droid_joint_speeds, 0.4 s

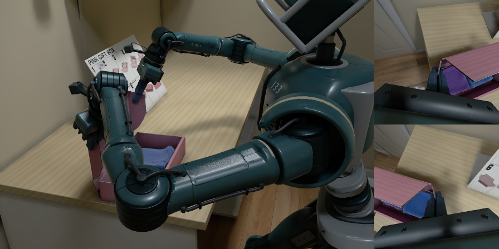R joints 88 39 -74 90 -99 77 16, 582 -137 988, 39 28 -88, 58 -82 0, 2. L joints 83 46 -68 103 73 -81 31, 551 172 985, 47 -20 -86, -40 -92 0, 2. Torso joints 319. Base. Camera 42 874 1441, 31 -84 -44, -94 -33 -2

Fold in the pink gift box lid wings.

[0.09, -0.20, -0.11, -0.26, -0.25, 0.05, 0.57, 1.00, 0.11, -0.35, -0.14, -0.31, -0.30, -0.16, 0.63, 1.00, -0.002, 0.000, 0.000, 0.000]
